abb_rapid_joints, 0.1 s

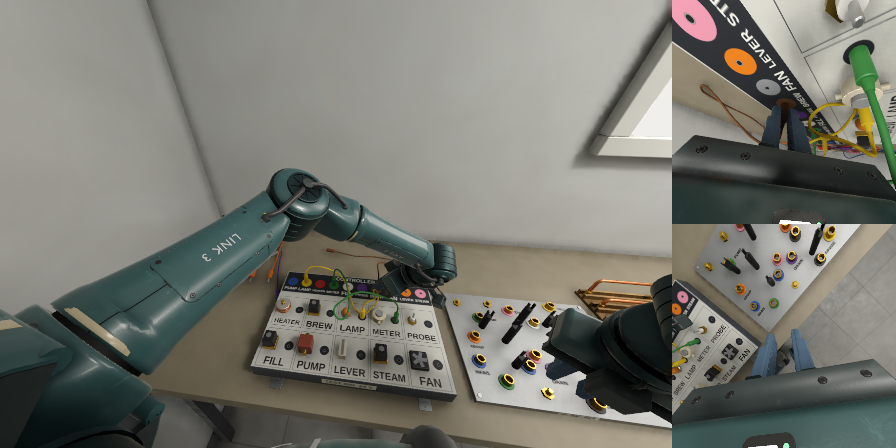R joints 115 61 -112 139 -97 84 -79, 348 -228 187, 24 -10 -97, -40 -92 -1, 22. L joints 94 -5 -125 68 -99 84 -46, 535 57 62, 28 51 -81, -86 51 2, 11. Torso joints 442. Base. Head 20 34. Camera 110 30 539, 78 28 -56, 34 -94 0
T_ROB_R: MoveAbsJ [114.6,60.7,-111.7,139.0,-97.2,83.5,-79.0], vmax, fine, tool0;
T_ROB_R: g_MoveTo 21.7;
T_ROB_L: MoveAbsJ [94.0,-5.2,-124.8,68.1,-98.6,83.7,-45.5], vmax, fine, tool0;
T_ROB_L: g_MoveTo 10.7;
Set_torso [442.4];
Set_base [0.0,0.0,0.0];
Set_head [20.0,34.4];

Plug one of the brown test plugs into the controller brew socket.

T_ROB_R: MoveAbsJ [114.7,60.7,-111.6,139.0,-97.0,83.6,-79.1], vmax, fine, tool0;
T_ROB_L: MoveAbsJ [94.3,-4.9,-125.0,69.1,-98.6,83.6,-44.7], vmax, fine, tool0;
T_ROB_L: g_MoveTo 25.7;
Set_torso [441.6];
Set_head [19.8,34.4];
